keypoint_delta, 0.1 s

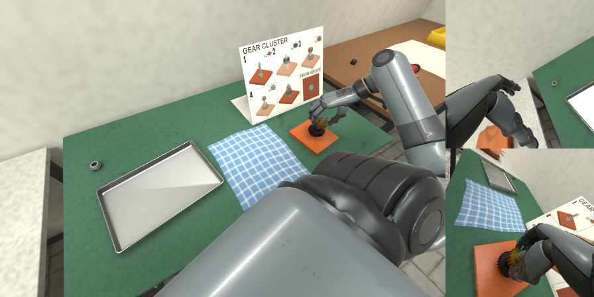R 370 466 473, -1 100 1, -98 -1 21, 40, tips 17 18 123, 26 74 124, 6 75 124, -15 69 121. L -442 244 89, 0 100 0, 65 0 -76, 96, tips 17 13 122, 29 -106 123, 6 -107 125, -18 -107 121. Base. Camera 1378, 0 80 60, 100 0 0

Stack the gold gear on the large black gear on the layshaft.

R500515500486500503514500497t501515497i499491498m500493498r500501500 L500500500
